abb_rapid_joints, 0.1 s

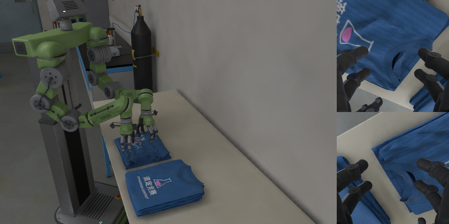R joints -17 -33 69 80 115 154 25, 396 -103 129, 0 0 -100, -28 96 0, 68, tips 18 -43 147, 18 41 146, -18 42 147, -18 -42 147. L joints -25 -18 81 43 131 134 -45, 456 17 128, -1 0 -100, 94 -35 -1, 70, tips 18 43 147, 18 -43 147, -18 -43 147, -18 43 147. Torso joints 753. Base. Camera 1019 -1220 982, -29 84 -46, 95 33 0
T_ROB_R: MoveAbsJ [-16.7,-32.8,68.6,79.6,114.7,154.4,25.2], vmax, fine, tool0;
T_ROB_R: g_MoveTo 68.0;
T_ROB_R: Set_thumb [18.4,-42.6,146.6];
T_ROB_R: Set_index [18.4,41.4,146.3];
T_ROB_R: Set_middle [-18.4,41.9,146.6];
T_ROB_R: Set_ring [-18.4,-41.5,146.6];
T_ROB_L: MoveAbsJ [-25.4,-17.9,80.5,42.8,130.7,134.1,-44.7], vmax, fine, tool0;
T_ROB_L: g_MoveTo 70.2;
T_ROB_L: Set_thumb [18.4,43.1,146.7];
T_ROB_L: Set_index [18.4,-43.0,146.9];
T_ROB_L: Set_middle [-18.4,-43.0,146.9];
T_ROB_L: Set_ring [-18.4,42.7,146.9];
Set_torso [752.9];
Set_base [0.0,0.0,0.0];

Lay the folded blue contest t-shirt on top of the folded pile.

T_ROB_R: MoveAbsJ [-17.7,-33.7,69.5,79.2,115.5,153.5,21.0], vmax, fine, tool0;
T_ROB_R: g_MoveTo 65.8;
T_ROB_R: Set_thumb [18.4,-40.6,146.6];
T_ROB_R: Set_index [18.4,40.4,146.3];
T_ROB_R: Set_middle [-18.4,39.9,146.6];
T_ROB_R: Set_ring [-18.4,-40.5,146.6];
T_ROB_L: MoveAbsJ [-23.6,-13.3,78.9,38.9,132.1,131.8,-52.9], vmax, fine, tool0;
T_ROB_L: g_MoveTo 64.3;
T_ROB_L: Set_thumb [18.4,41.1,146.7];
T_ROB_L: Set_index [18.4,-41.0,146.9];
T_ROB_L: Set_middle [-18.4,-41.0,146.9];
T_ROB_L: Set_ring [-18.4,40.7,146.9];
Set_base [0.0,0.1,0.0];
